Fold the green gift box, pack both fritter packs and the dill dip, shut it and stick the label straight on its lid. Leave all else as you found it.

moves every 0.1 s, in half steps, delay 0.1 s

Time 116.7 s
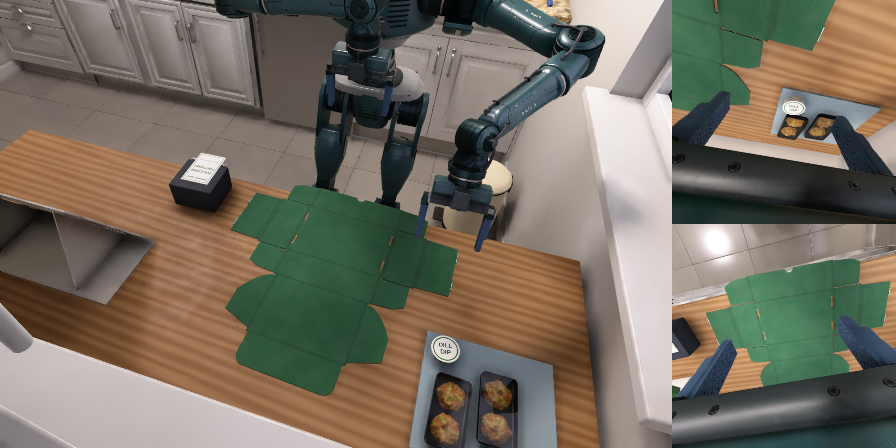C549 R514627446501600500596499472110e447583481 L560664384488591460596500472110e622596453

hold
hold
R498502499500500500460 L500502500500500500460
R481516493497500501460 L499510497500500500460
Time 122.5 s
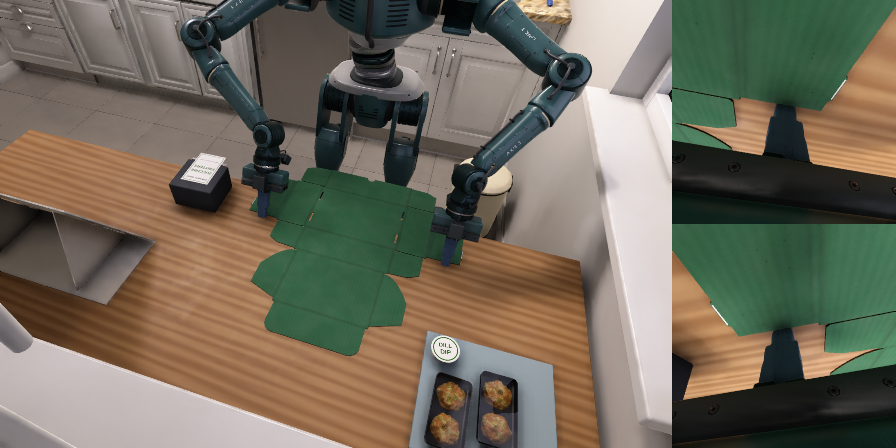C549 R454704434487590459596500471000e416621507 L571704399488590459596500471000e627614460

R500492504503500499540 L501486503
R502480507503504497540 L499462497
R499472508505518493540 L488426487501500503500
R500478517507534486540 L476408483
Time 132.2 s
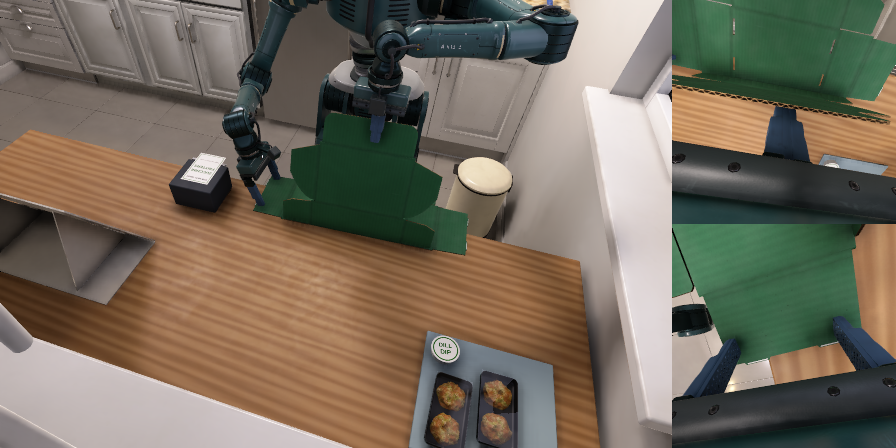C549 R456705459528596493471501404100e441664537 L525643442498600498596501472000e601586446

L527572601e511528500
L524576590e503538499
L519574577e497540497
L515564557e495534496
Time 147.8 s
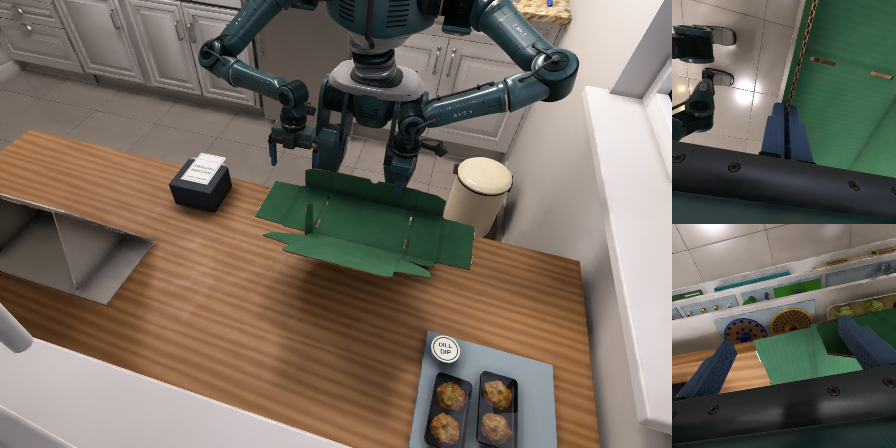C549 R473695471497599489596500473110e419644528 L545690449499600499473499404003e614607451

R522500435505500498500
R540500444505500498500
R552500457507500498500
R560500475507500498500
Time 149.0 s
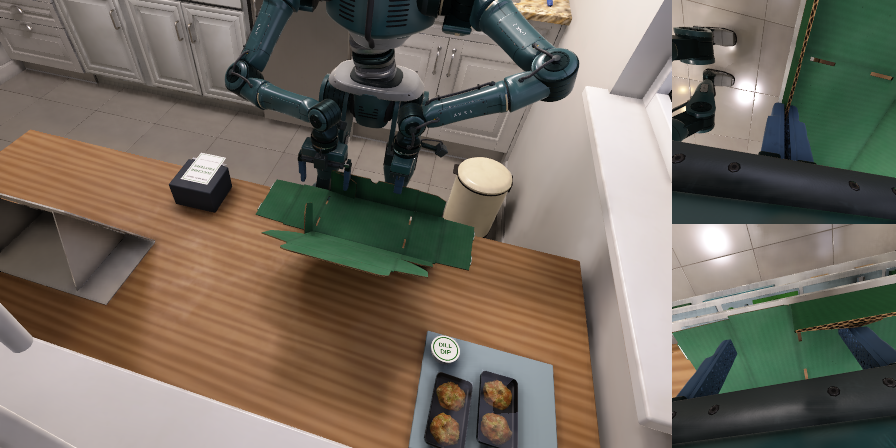C549 R495695457500600500596500473110e440648507 L545690449499600499472499404003e615607451

R436498489488500504500
R422494499489500507500
R421484507491498507460
R441460498494498504460e461480520
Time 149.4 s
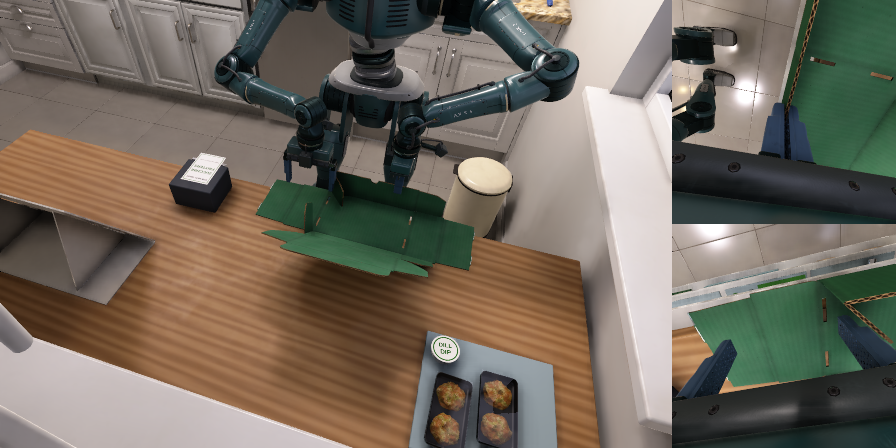C549 R483694456497600493596501473110e431645512 L545690449500600499472499404003e615607451

R466438483501500498460e482478496
R486430467506500496460 L496506505
R502436454507500494460 L493506508
R516454438509498493466 L490506511503502499500
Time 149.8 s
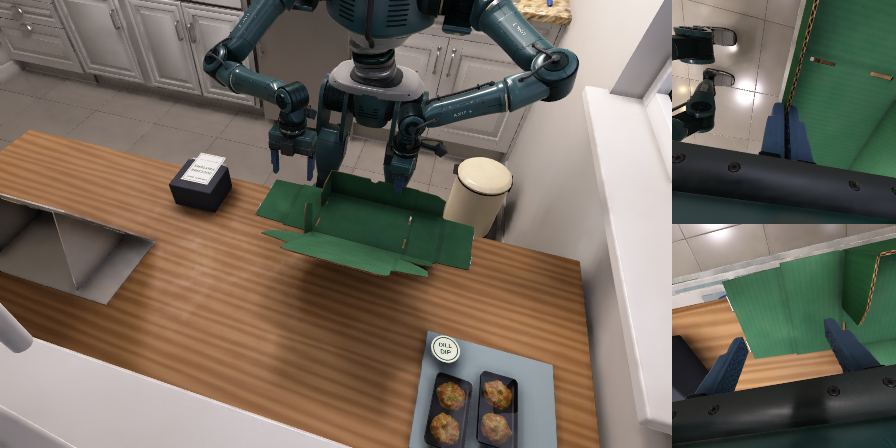C549 R474683453497600492596501473079e425640512 L545690449499600499472499404003e614607451

R525470426509498493500 L489506513
R530482419509498493500 L489506513
R531486422508498495500 L489506513
R526490435506496496500 L492506510503504499500
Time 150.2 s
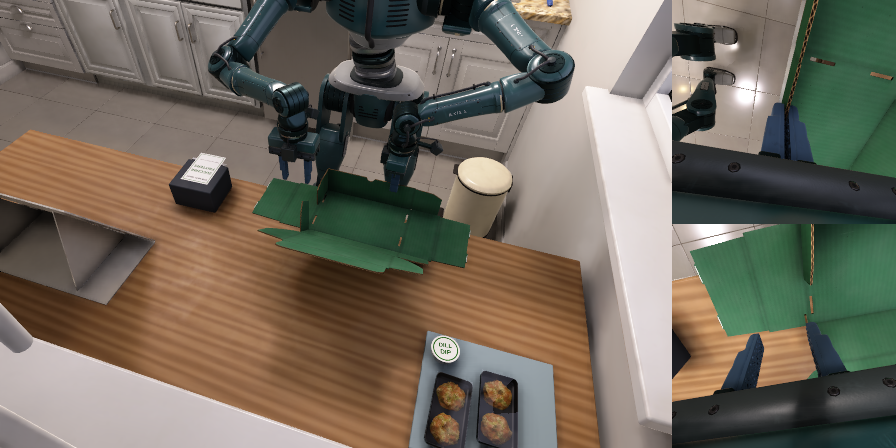C549 R479676438503600498597497475045e434635499 L542690451500600499472499404003e612608450

R517494453504498495500 L495506507
R507498475
hold
R500500500
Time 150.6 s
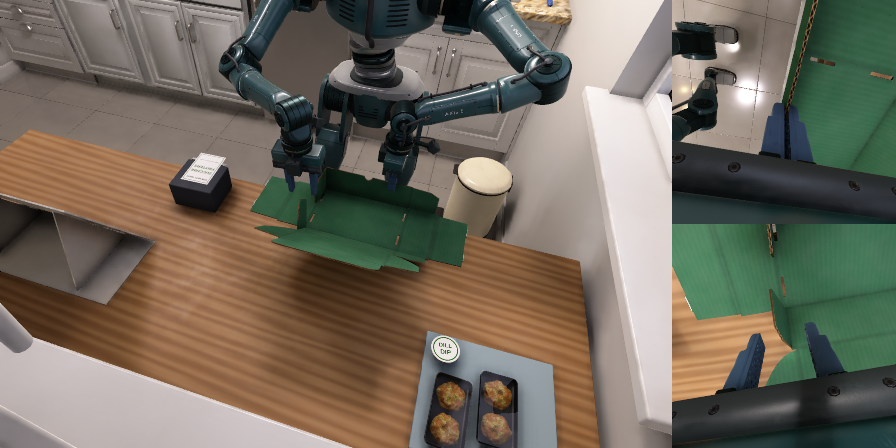C549 R483674428506600503597495476045e442630491 L541690452500600499471499404003e611608449

L500506504
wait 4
R498502499
hold
hold
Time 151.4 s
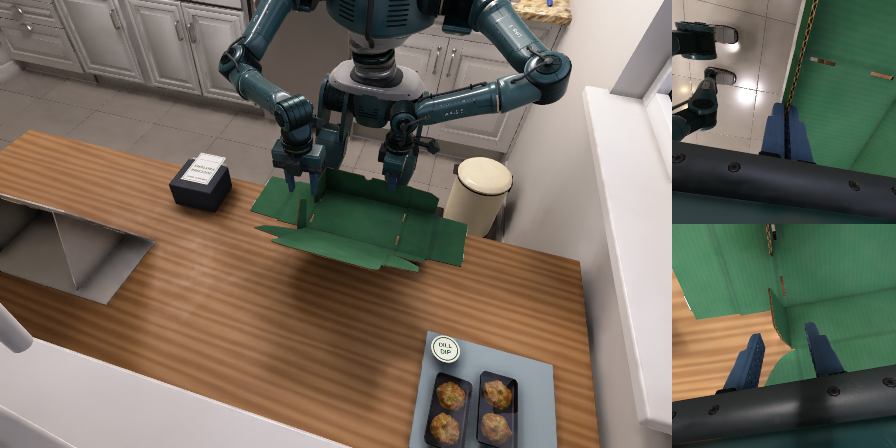C549 R483674428506600502597495476045e442630491 L541690452500600499471499404003e611608449

hold
R500516500
R502532501500500500467e508518507
R501550503
R503562503500502500500
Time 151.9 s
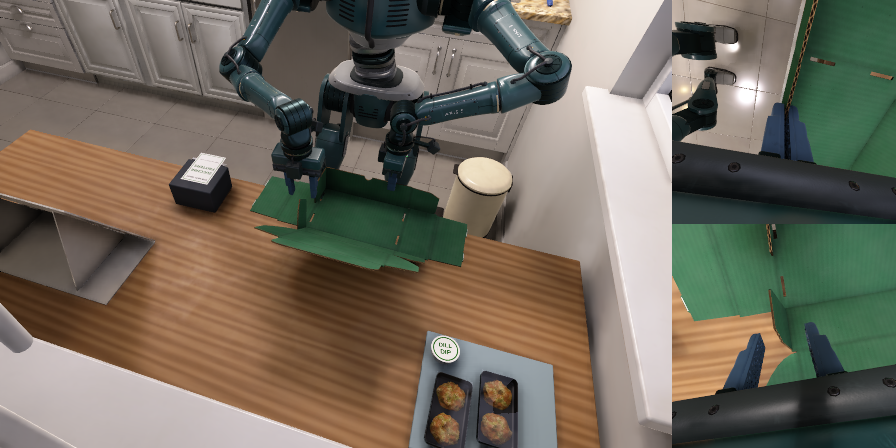C549 R483677428506600502597495476042e443632492 L541690452500600499471499404003e611608449

R504560501
R504552501500500500476
R502532501
R500516500
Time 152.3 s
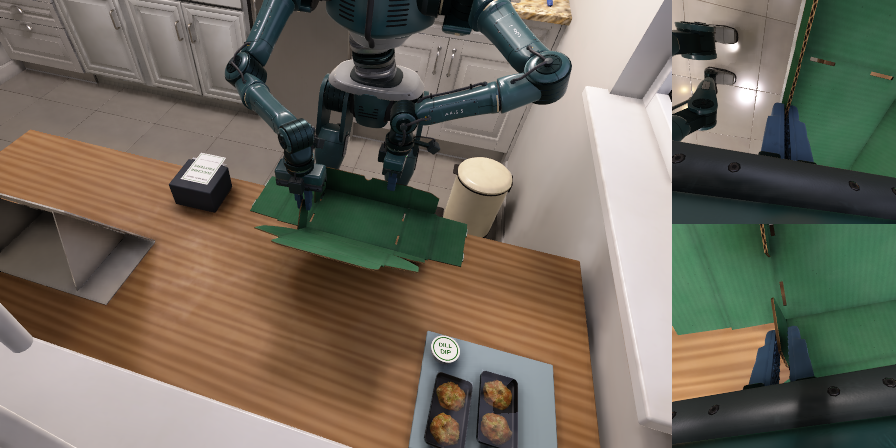C549 R484689429506600502597495475006e445636494 L541690452500600499471499404003e611608449

hold
hold
hold
R503510503496504505507
R507510505491510512500
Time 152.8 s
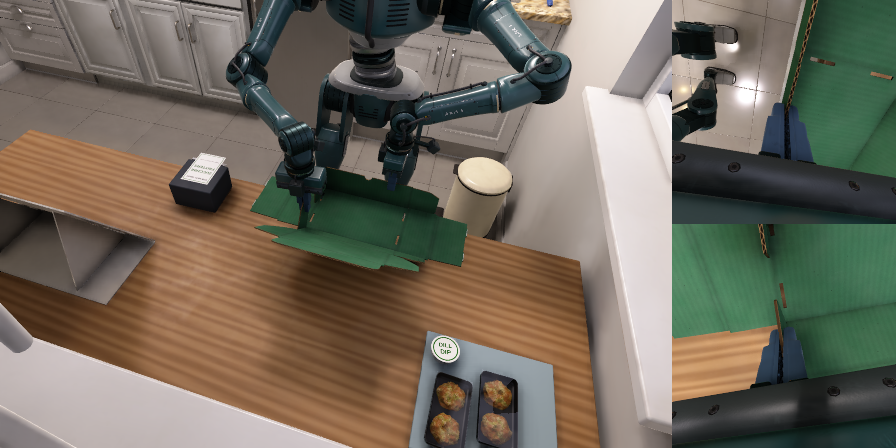C549 R484690429506600502597495475002e445636494 L541690452500600499471499404003e611608449

R512512509485516518500
R517514513481520523500
R518516515481522523500
R518518515480524520500
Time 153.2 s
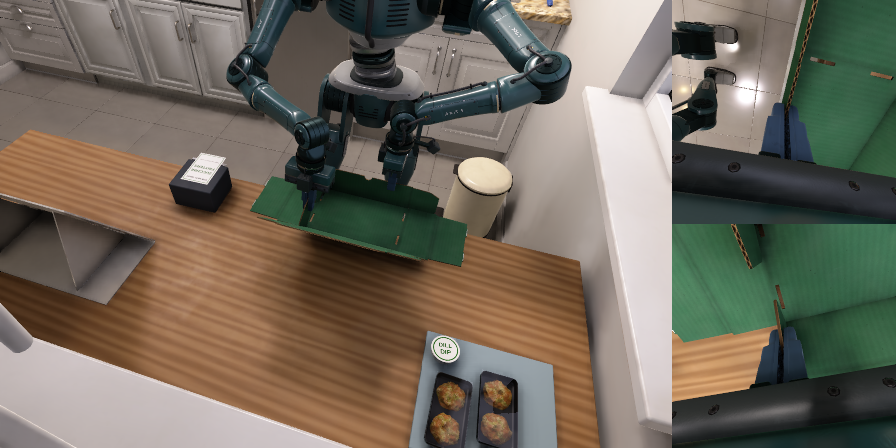C549 R486691430492599491593504464003e445638495 L541690452500600499471499404003e611608449

R517520517477522517500e501506503
R516524521472518513500e490494498
R513526522469514510500e481488499
R509528521468508507500e482490502
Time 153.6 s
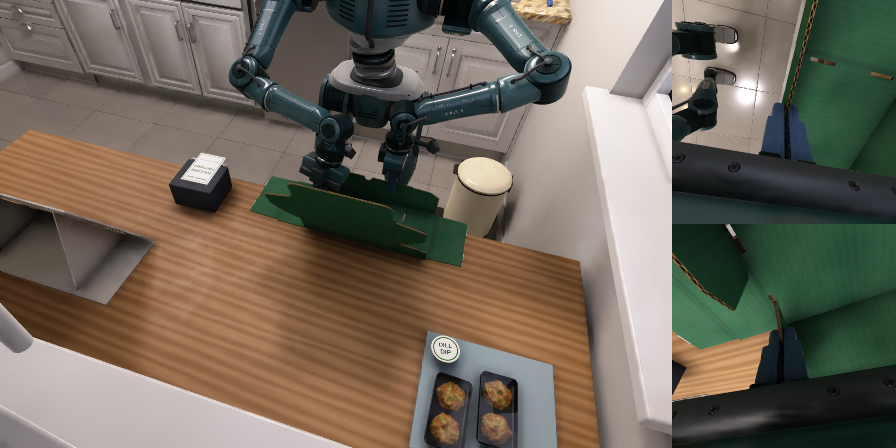C549 R489693433474593474585509448003e446639495 L541690452500600499471499404003e611608449

R506530517471504504507e487492501
R505532515476500502500e491494501
R502534507487500500500e496496499
R499534502e501496496
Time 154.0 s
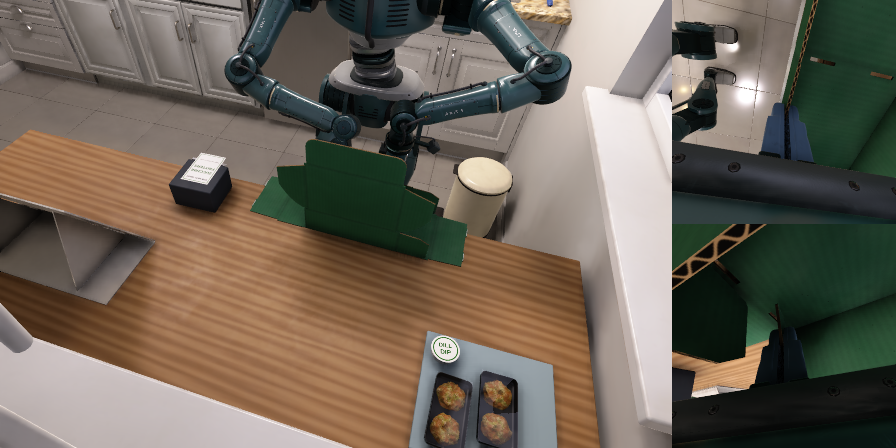C549 R491697437468583454582501443003e443637495 L541690452500600499471499404003e611608449

R498536499e504498495
R498536499e506498496
R496528500e501496496
R496524500498498499500e500494496
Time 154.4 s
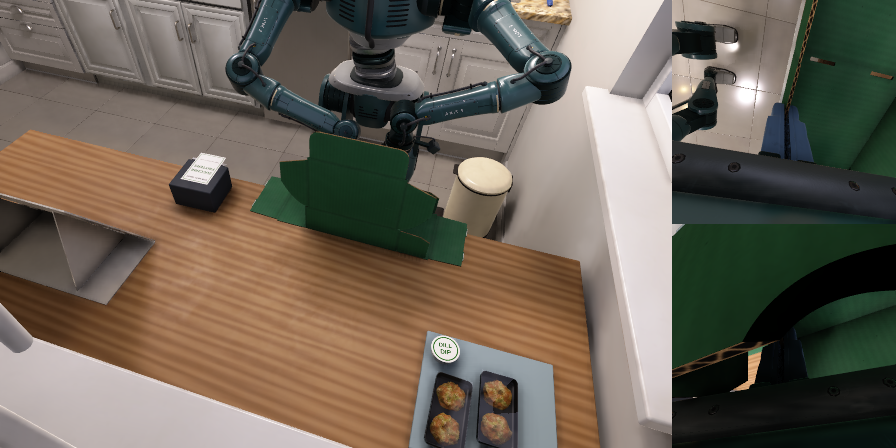C549 R491701437467582453582500443003e444635494 L541690452500600499471499404003e611609449

R494520498495498502500e500494496
R494516498492498504500e500494496
R495512496490498503500e499494497
R493512495489500502500e501494496
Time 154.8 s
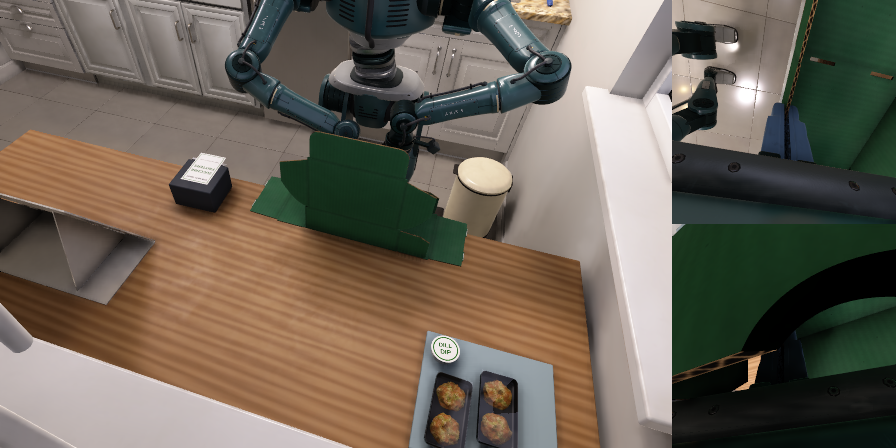C549 R491701437467582453582500443003e444633492 L541690452500600499471499404003e611609449

R493512495 L501504503503502499500
hold
hold
L500504500503502499528
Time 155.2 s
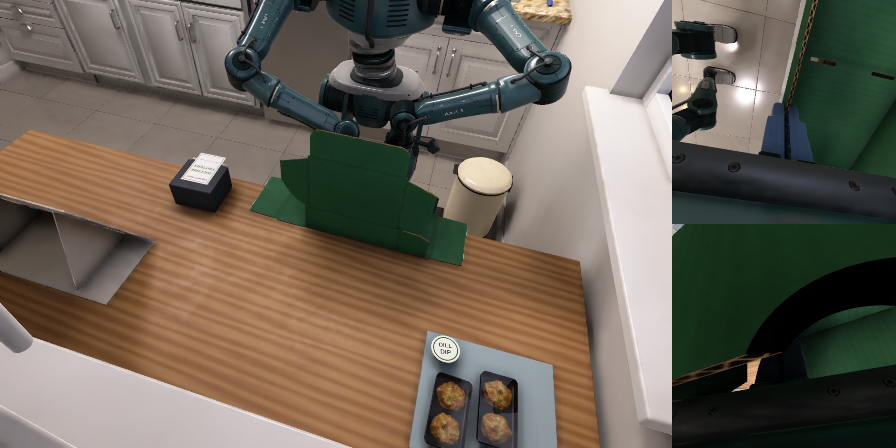C549 R491701437467581451583500444003e444631491 L541690452499600499471499404003e611609450

Re501498498
hold
hold
hold
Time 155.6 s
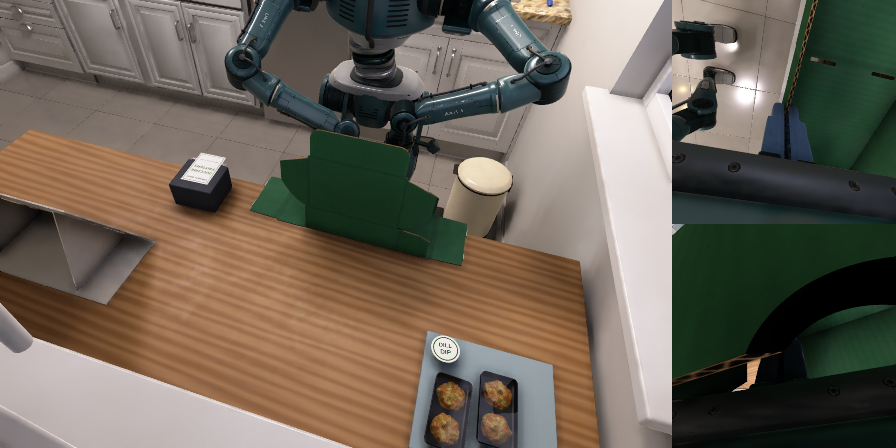C549 R491701437467581451582500443003e444630490 L541690452499600499471499404003e611609450

L500502500
hold
hold
hold
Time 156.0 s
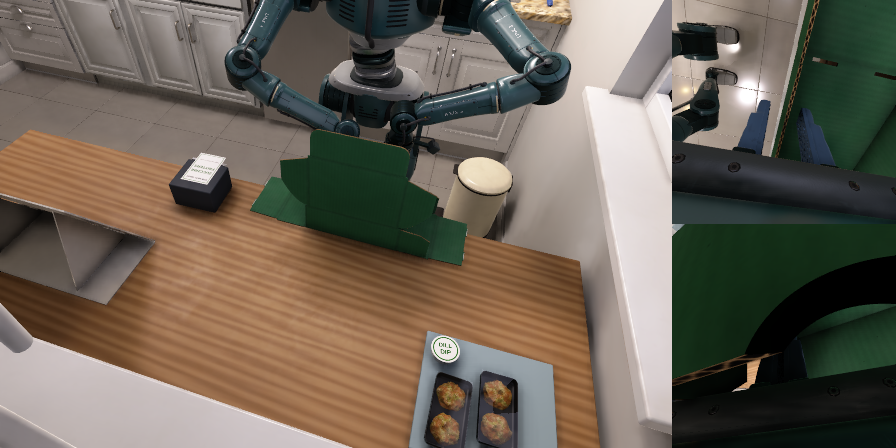C549 R491700437467581451582500443003e444630490 L541691452500600500470500405031e611609449

hold
R495512496
Re501494496
L501492498
L502478501
L506460500500496500540
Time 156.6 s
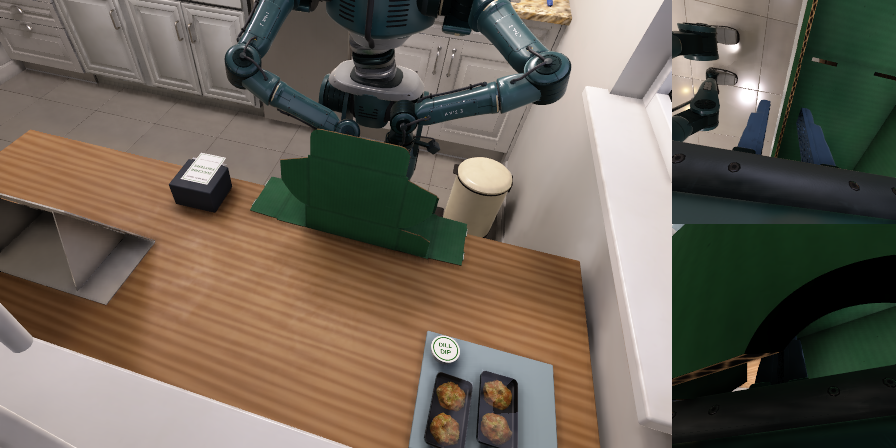C549 R491700437467580451582499443003e444628489 L541690452500600500470500405031e611608449

L515442499500492500540
L530444488500480504540e543466516
L551464472500458506540
L566480458499442508540
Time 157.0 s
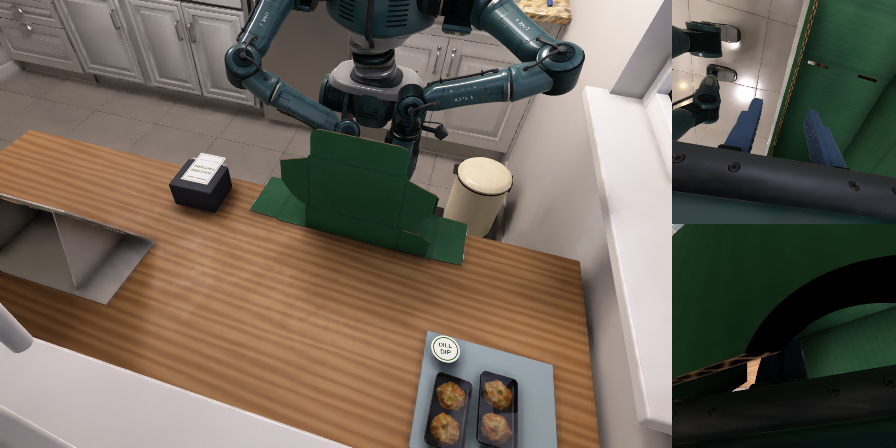C549 R491700437467580451582499443003e445628489 L545679452499600499477499403050e617603451

L573488452500434511540
L576492449500432511540
L574494448498434510533
L569500445500434511500
